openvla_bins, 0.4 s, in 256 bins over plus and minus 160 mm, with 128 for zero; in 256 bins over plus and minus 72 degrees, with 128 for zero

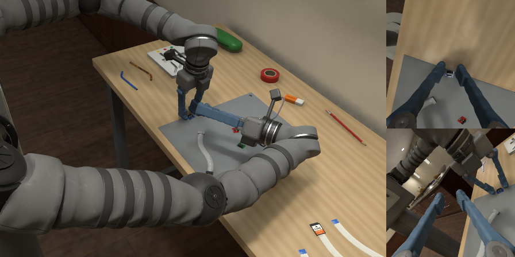R 30 -46 1076, -88 -32 35, 37 0 93, 26. L -14 -51 1253, -13 67 73, 73 -43 53, 24. Camera 799, 3 -75 -66

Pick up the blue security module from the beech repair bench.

128 128 128 128 128 128 54 128 128 128 128 128 128 21
